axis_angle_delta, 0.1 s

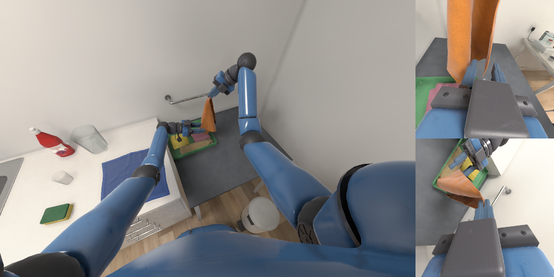R 703 -136 1207, 26 58 -77, 25 73 64, 2. L 667 -79 1006, 5 -97 -24, -100 -5 0, 36. Base. Head -10 52. Camera 105 -13 1630, 60 -11 -79, -17 -98 0

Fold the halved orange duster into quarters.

right position: 0.0 0.0 0.0; rotation: -0.28 -0.63 0.72 0.1; gripper: 0.0
left position: -0.1 0.0 0.1; rotation: 0.81 0.59 0.00 0.7; gripper: 0.0
base: 0.0 0.0 0.0
